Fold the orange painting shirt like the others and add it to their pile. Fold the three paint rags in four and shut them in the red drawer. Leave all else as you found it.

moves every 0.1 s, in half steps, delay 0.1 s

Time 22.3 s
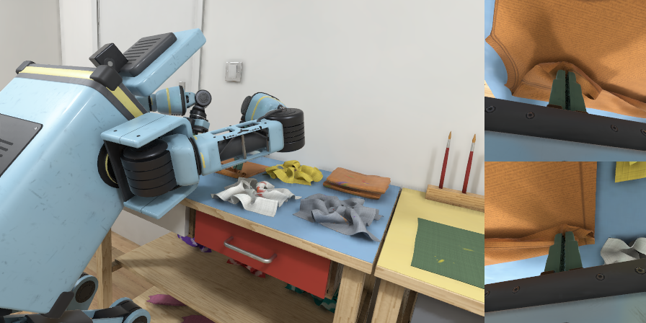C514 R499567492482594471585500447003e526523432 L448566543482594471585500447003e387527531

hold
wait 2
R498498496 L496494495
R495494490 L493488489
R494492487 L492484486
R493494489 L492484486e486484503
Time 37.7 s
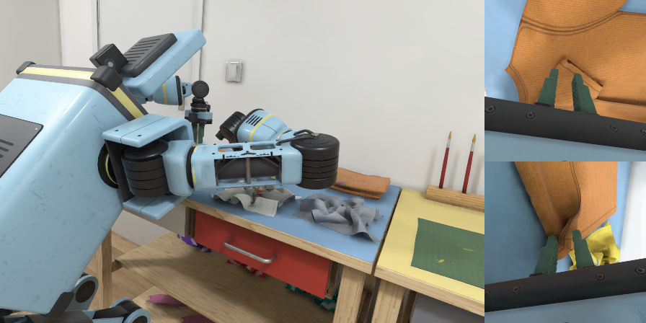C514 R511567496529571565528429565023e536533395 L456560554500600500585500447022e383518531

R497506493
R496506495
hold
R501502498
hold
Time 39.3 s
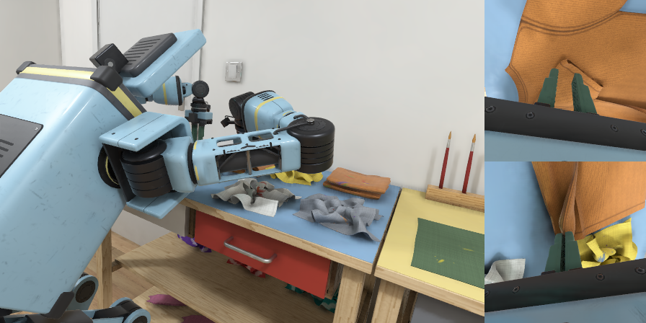C514 R509561490517591537537459583003e535526402 L456560554500600500585500447022e383518531

R495484481471500513500
R494484480471500513500
R495484481474500512500e494490525
R495484481474500512500
R495484481474500512500
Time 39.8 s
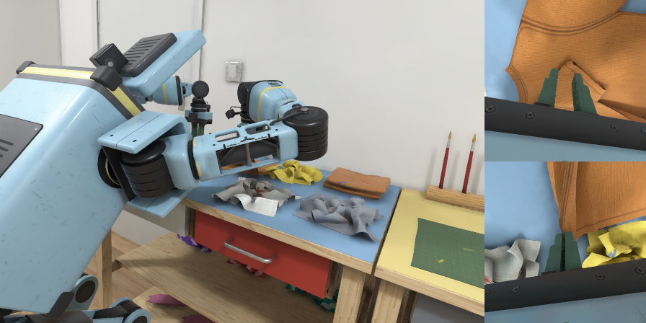C514 R508557485506599513540486591002e533521408 L456560554500600500585500447022e383518531

R497488489483500508500
hold
R501500498498500499500
hold
hold
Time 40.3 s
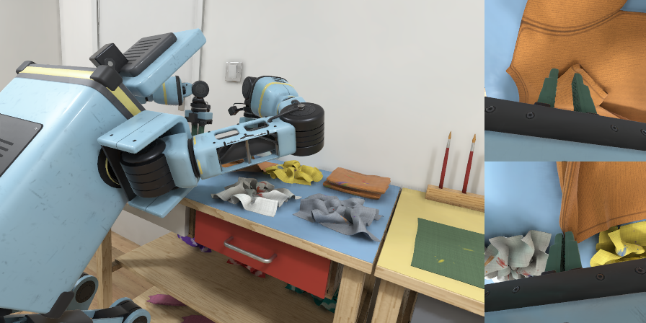C514 R508554483500600500540500592002e532519412 L456560554500600500585500447022e383518531

hold
R505506508496500502500e496492507
R511510516491500504500e492488516
R512510519490500505500e491488523
R513510517490500505500e491492525
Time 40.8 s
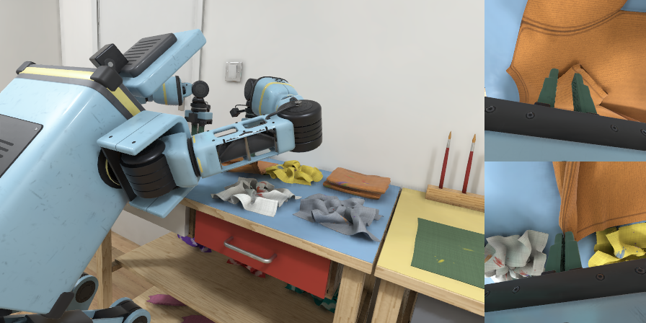C514 R509556485498600496540505591002e531518414 L456560554500600500585500447022e383518531

R513510517491500504500
R513512517491500504500
R512512519488500504500
R513510517488500504500
R511512516491500504500
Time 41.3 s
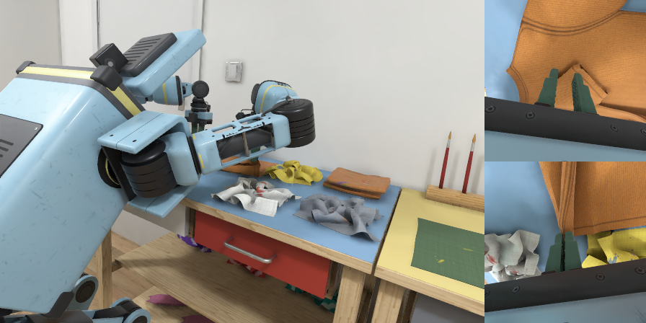C514 R513559490494599485540516590002e528517421 L456560554500600500585500447022e383518531

R509516515491500504500
R509518515490500505500
R509518515490500505500
R512520515491500504500
R511518516491500504500
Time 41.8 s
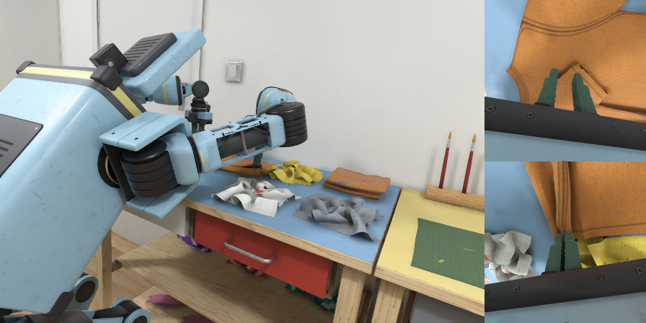C514 R515563494489597476539526588002e526519429 L456560554500600500585500447022e383518531

R508516514491500504500e492532535 Le500498500
R507516511491500504500e497550531 Le498498499
R507512504e500534519
Re501514506
hold
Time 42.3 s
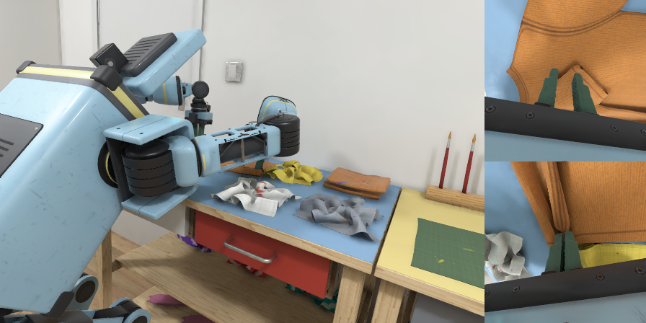C514 R517567497486594470538533586002e524527437 L456560554500600500585500447022e383518531

hold
hold
R501500503504500498510
R501498506509500496500e504486490
R501498506510500495500
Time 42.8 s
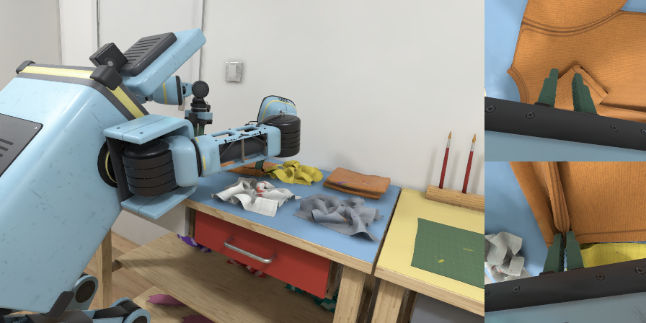C514 R517567497488595472538531587012e525527436 L456560554500600500585500447022e383518531

R501498506510500495506e507488485
R501500506512500496500e504486482
R501500506512500496500
R506500518513500494500e498480487
R510502530517500492500e497482498
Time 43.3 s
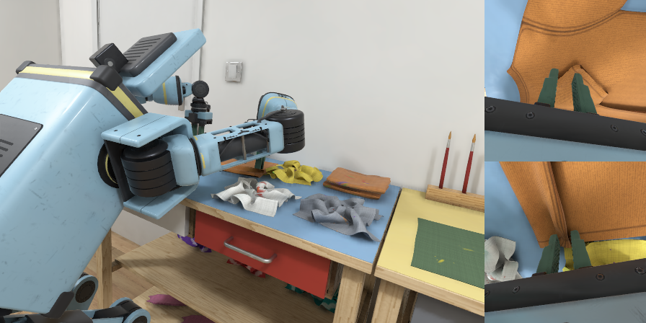C514 R518567499492598483540519590018e526524432 L456560554500600500585500447022e383518531

R510502534520500491500e500496500
R509500531519500493500
R502490520512500496500
R492476509508500498500
R485472502507500497500
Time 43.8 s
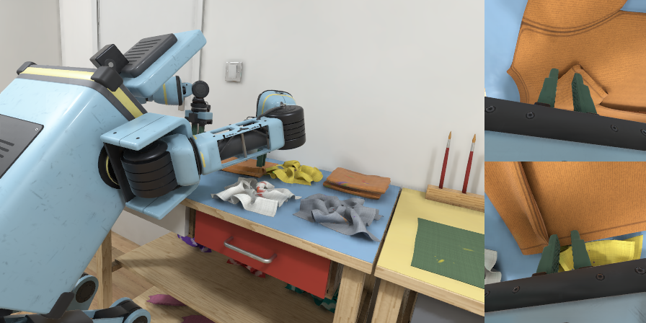C514 R519565506498600497540504591018e526521432 L456560554500600500585500447022e383518531

R485474502
R485474502504500498500
R487474502
R493484500503500499500
R497496501
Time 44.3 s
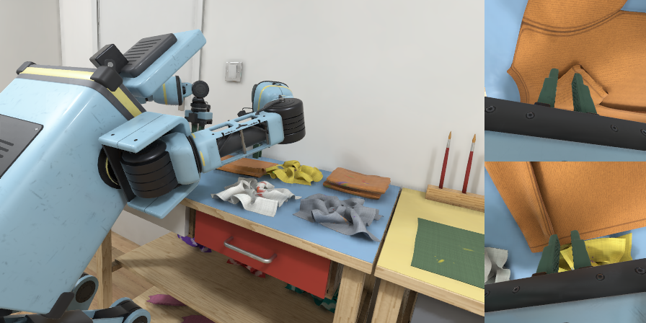C514 R516558507500600501541499591018e525518431 L456560554500600500585500447022e383518531

R500500500
hold
R498500499 L498500499500502500500
R493502496 L492502490500516500500
R488504493 L485504482500530500497
R485506491 L480504479500536500500
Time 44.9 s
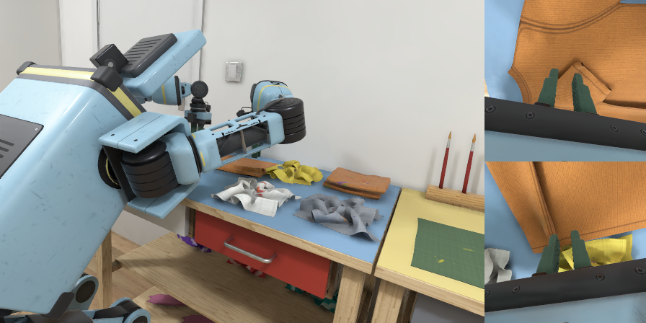C514 R514558506500600501540499591018e525517430 L455560552500600500580500440021e382518531

R484506492 L479504477500536500500
R485504493 L479504477500536500500
R485504493500500500497 L480504479499538502500
R485506491 L481504477499538502500e477496507
R485506491 L481504477500536500500
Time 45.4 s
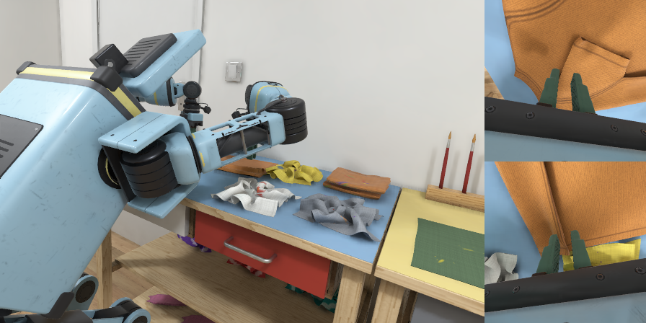C514 R510560504500600501540499592015e526517429 L449561546500600500554500416019e374519535

R485506491 L481502477500536500500
R485506493 L480504479500536500497
R485504493500498500500 L480504479500536500500
R485504491 L479504477499536502500
R485506491e504508498 L480504476499538502500
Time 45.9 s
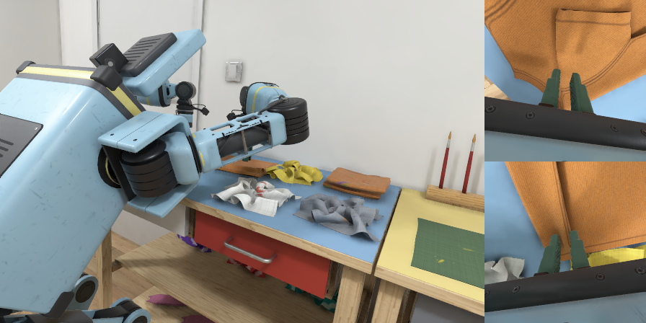C514 R506561502500600501540499592015e526517427 L444562540500600501522501403016e368519538

R486506492 L481504477498538499500e480502506
R485506493 L480506479498536499500e480502506
R484504492 L480504479500536500500e481500505
R485506491 L481506477500536500500
R486504492 L481504477500536500497
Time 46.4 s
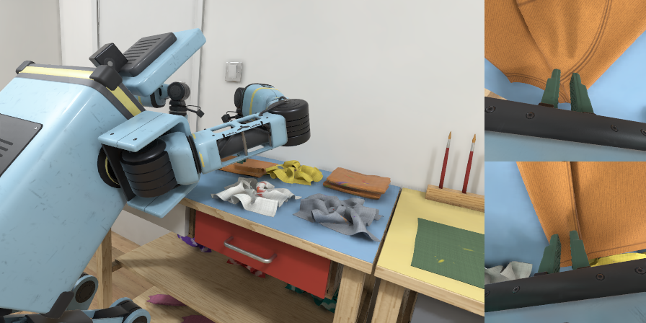C514 R502563499500600501540499592015e527518426 L439563534500600500487500401016e363520539

R484504492 L481502477499536502500
R485506493500498500500 L482504480499534502500
R491510495 L488510488500522500500
R498514499 L496516495
R500518500 L500518500
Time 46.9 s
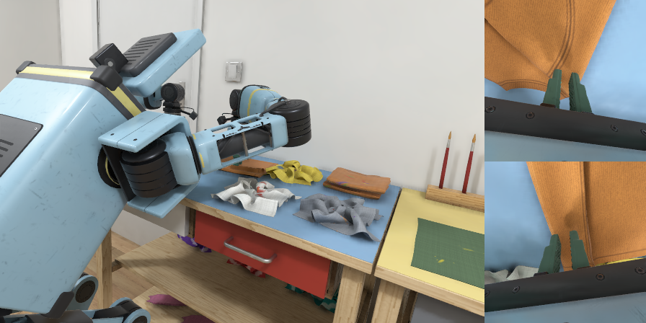C514 R499565497500600501539499592015e527518425 L435565529500600500461500408013e359522541

R500518500 L500518500
R500518500 L500516500
R500518500 L500516500
R500518500 L500518500
R500516500500500500497 L500518500
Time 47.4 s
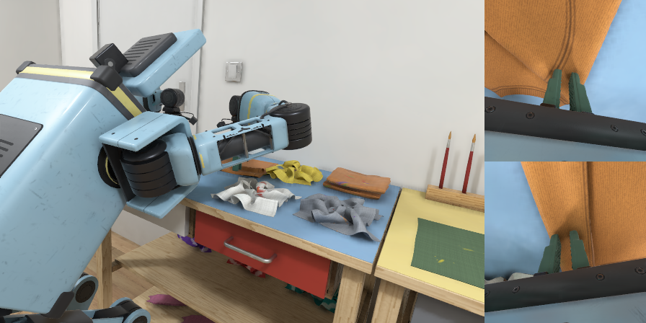C514 R499570498500600501539499592015e528520425 L435570529500600500461500408013e359524541

hold
hold
hold
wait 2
R489504495 L489504498
R479504489500502500500 L480504495500502500500e480494502
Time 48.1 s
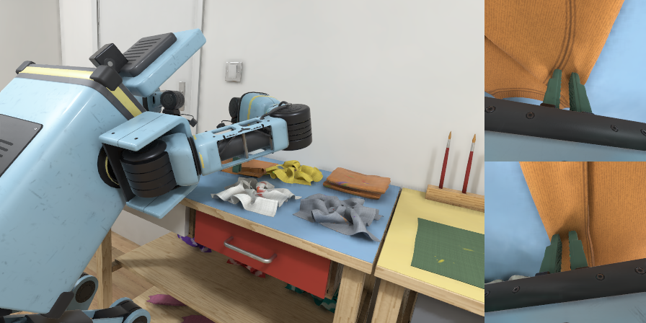C514 R498571497500600501539499592012e528520425 L434571529500600500461500408013e359526542

R471502487500504500500 L474502493
R472502485e499500502 L474502493499504502500
R474502484499502502500e501502498 L477502491
R477502481499504502500e503504495 L480504487500504500500
R478502479 L481502486
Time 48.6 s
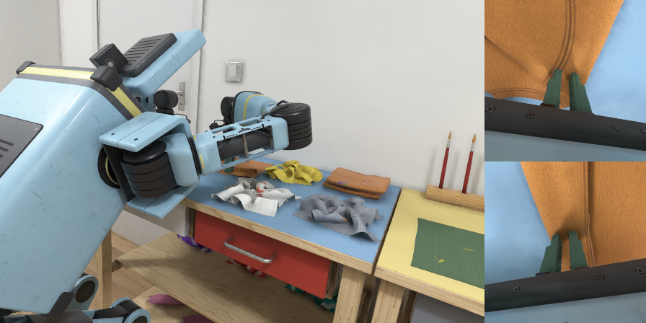C514 R492571494500600501541499591012e528520425 L428571527500600500459500409013e353525542

R478502479498504499500 L481502486501502503500
R478502479 L481504486501504503500
R476502478499502502500 L481502486500504500500
R478502475499504502500 L482502484500504500500
R479502473500504500500 L484504481499504502500
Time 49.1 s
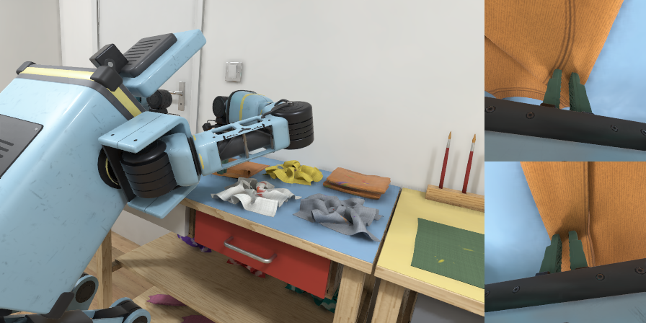C514 R486571488500600501544499590012e528519423 L423571523500600500456501410013e349525542

R480502471500504500500 L485502479499504502500
R480502471 L485502479
R481502470500504500500 L485504479500504500500
R481502470500504500500e504504490 L485504479
R482502472499504502500 L485502479499504502500
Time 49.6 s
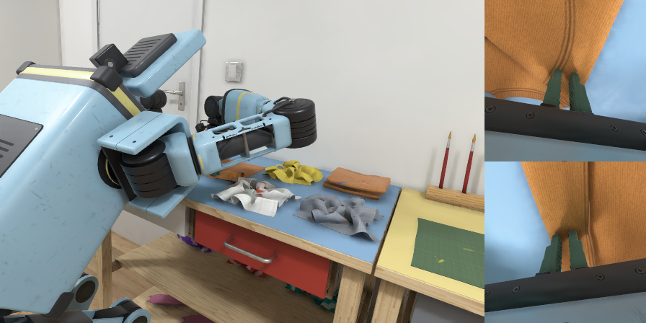C514 R480571480501600502548498588012e529517419 L420571518500600501453501412013e347525542

R482502472499504502500 L485502479499504502500
R481502470498504499500 L486504477500504500500e494496499
R481502470498504499500 L486504477500504500500e491494499
R480502471499504502500 L485502479499504502500e496498500
R481502474 L485504482499504502500e496500500
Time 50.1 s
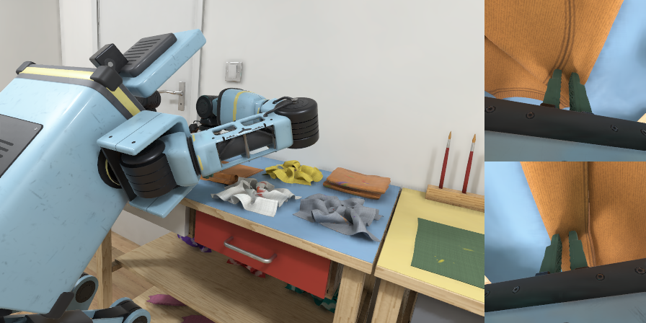C514 R476571472501600501551499586012e530517417 L416571512500600501450501414013e345524542

R489502484500502500500 L491504488e498498499
R497502493
hold
hold
R505486503499500502503 L502486504
R510472506 L506470509500500500503
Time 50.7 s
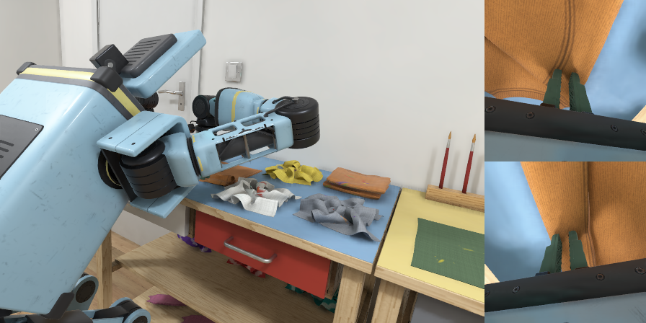C514 R474571470501600501552499586012e530517416 L414571510500600500448500414013e345523542

R511464509500500500500 L510462511
R516466512 L514466516
R531478526 L530478535
R549492539497500501504 L550490556497500501503e529498499
R554500545e504516512 L559498569
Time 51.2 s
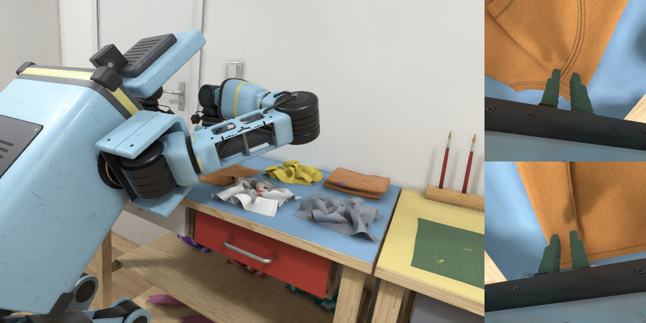C514 R478563473500600501552499586015e529514414 L418563515500600500449500414016e347521541

R555498548 L558498571
R554498545499498502500 L556500570
R554496545497500501503 L559498569501500498503
R556498546 L559498569e553498490
R555498548500500500500 L558498571502500501500
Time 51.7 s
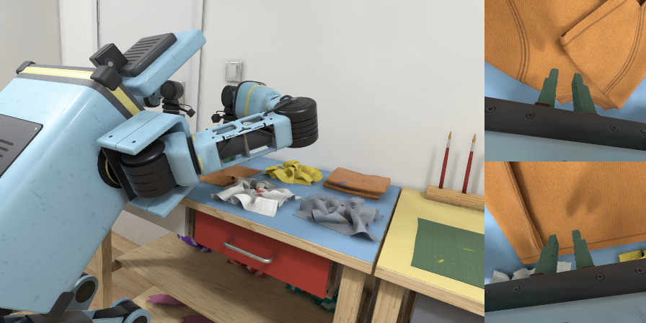C514 R493562486499600498551502586022e529517418 L434562534500600499449499414022e359522541

R554498545 L558498571
R554498545499500502503e494510529 L559498569500500500504
R551498543497500501500 L555498564
R548498541 L552500560
R540506534 L545508553
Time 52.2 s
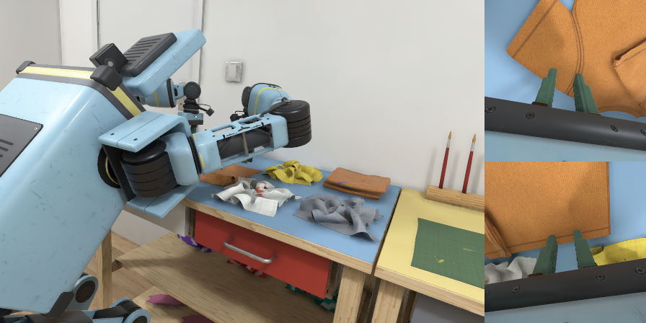C514 R508562499497600496551504586025e527518426 L450562552499600498449497414026e377523536

R533518527 L539518547
R526524523 L531524540
R520520517 L526520530
R515516514500500500500 L520516524
R513512513 L515512518
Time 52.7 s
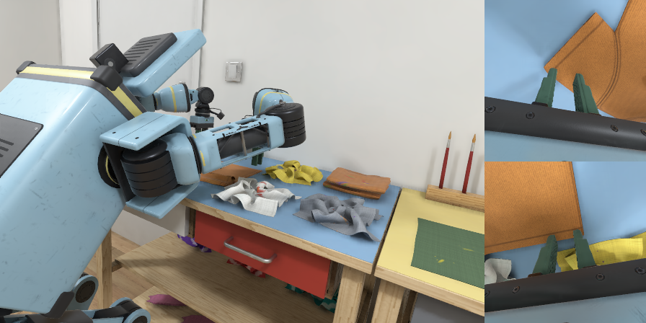C514 R516566506498600496551504586025e525520431 L459566564499600498449498414026e395526526

R509508508 L508508510
hold
hold
R502506501 L500506504
R503512502 L501512506
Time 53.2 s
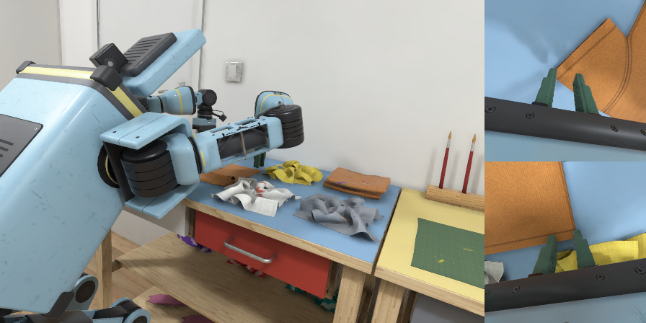C514 R518567508498600496551505586025e525521433 L461567566499600498449498414026e403527520

R502514504 L500516504
R501514503 L500514504
R501514503 L499514506
R503514502 L500514504
L500510504
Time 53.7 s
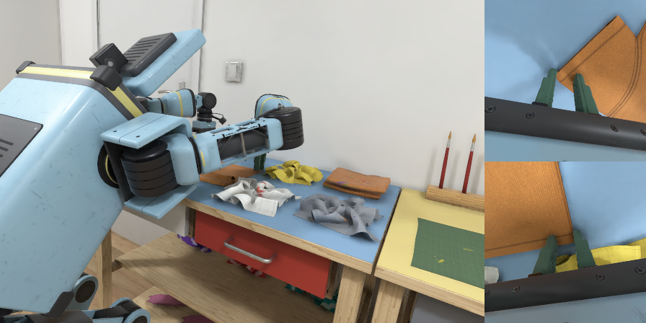C514 R519571508498600496551505586025e525523433 L461571568499600499449498414026e403529519

hold
hold
R500504500497500501495 L500502500500500500493
R498504499497500501490 L499502497
R498504496500500500490 L498502496
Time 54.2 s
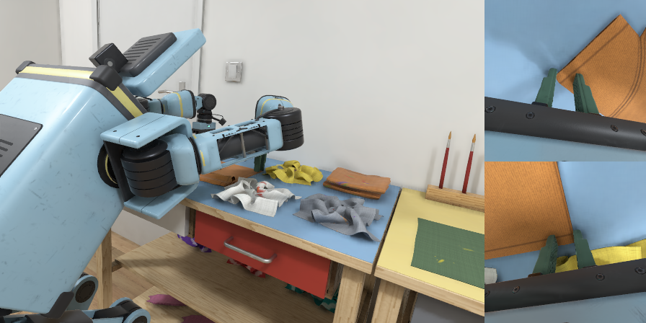C514 R519571509497600496551505586024e525523434 L461572568499600499449498414024e403530520

R496502495500500500497 L498502496500500500491
R498502496 L498502496
R498504496500500500494 L498502496500500500495
R497502493500500500494 L496502495500500500495
R497502493500500500495 L497502493
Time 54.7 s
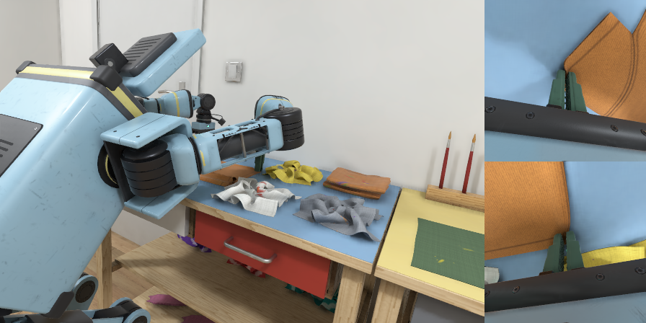C514 R518571508498600496551505586004e525523433 L460572567499600499449499414002e397530525

R496502495
L499502497
hold
hold
hold
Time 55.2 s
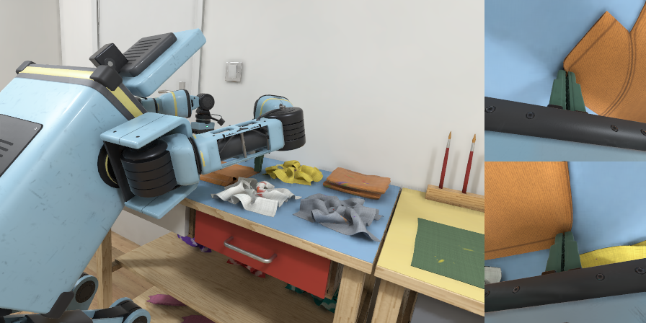C514 R518571507498600496551505586001e526522432 L459572566499600499449499414002e395529527

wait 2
R499496497504500498500 L496484495501500498500
R498488496508500495500 L493464489505500496500e470472519
R495482492510500495500e509496477 L491452485507500497500e461464514
R495480492510500495500e510502476 L488454481507500497500
R496484491510500495500e509500477 L488458478505500496500
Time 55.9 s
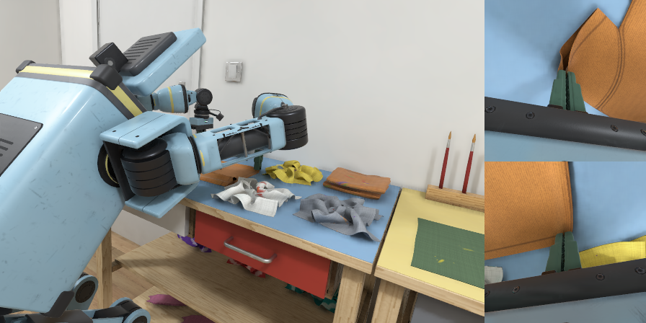C514 R517569506501600501551499586001e527521429 L458565564501600502449502414002e389525529

R494482491510500495500e507490474 L485456474505500496500
R493484489511500493500e507490474 L481458470507500497500
R493484489510500495500e506494478 L480462467508500495500
R491486488509500494500 L479466466505500496500
R492486486509500494500 L477468465505500496500
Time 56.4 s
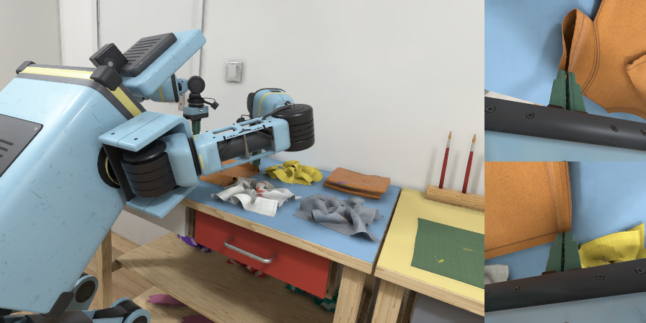C514 R515564503506599511551488585001e529520422 L454554557505599509449510415002e378518533

R491488485510500495500 L477470460505500496500
R491488485510500495500 L476474459505500496500
R491490485510500495500 L475478456507500497500
R489492484509500494500 L473482455507500497500
R490492482509500494500 L472486454505500496500
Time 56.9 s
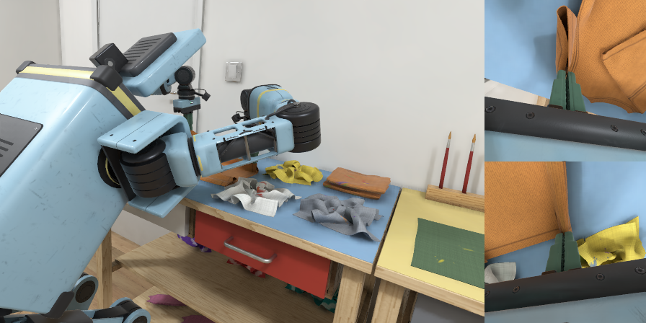C514 R513561499512597520550477583001e531519415 L447547546509599515449517415002e368513535

R490494482510500495500 L472490454504500498500e467484501
R489496484510500495500 L473496453506500499500
R490498482510500495500 L473500453507500497500
R489500484510500495500 L472504454505500496500
R491502485509500494500 L471508456505500496500
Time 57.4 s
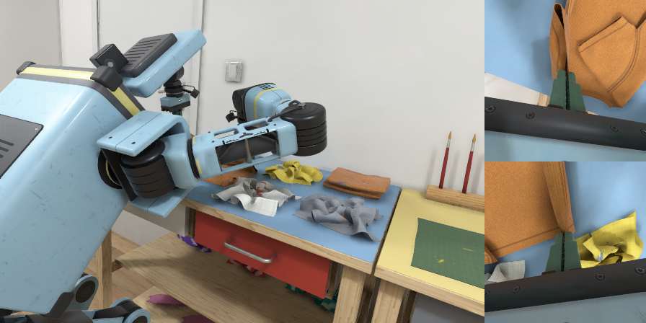C514 R510560494517594529549466581001e532519408 L440544533512597521450524417002e359510536

R492504483509500494500 L472512457507500497500
R492504483510500495500 L474516458507500497500
R491506485511500493500 L477518460505500496500e484494499
R492508486510500492500 L479522461504500498500
R491510488509500494500 L478528463504500498500e496514507
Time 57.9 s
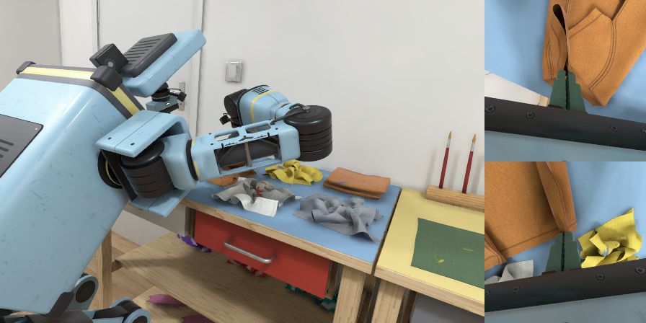C514 R508561490523590538546456577001e533520402 L433548521516595527451531418002e354509537

R493510489510500495500 L480534467505500496500e502530513
R493510489510500495500 L482534472507500497500
R493512489509500494500 L483534473507500497500
R495514490509500494500 L485538474507500497500
R495516492510500495500 L488542481505500496500
